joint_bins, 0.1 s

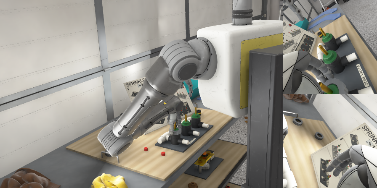R joints 50 59 -60 116 66 -50 10, 606 -160 201, 0 0 -100, 55 84 0, 76, tips 11 5 134, 26 97 136, 7 97 136, -11 43 71. L joints 29 31 -63 122 24 -69 29, 468 -7 93, -1 0 -100, -60 80 1, 61, tips 12 -13 134, 26 -89 135, 7 -89 135, -11 -43 70. Torso joints 838. Base. Camera -700 833 741, 83 -47 -30, -52 -85 -7

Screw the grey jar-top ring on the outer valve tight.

128 128 128 128 128 128 128 187 128 128 128 128 128 128 128 128 128 128 128 128 119 114 130 124 101 106 154 149 128 128 128 128 128 128 128 128 128 128 128 128 128 128 128 128
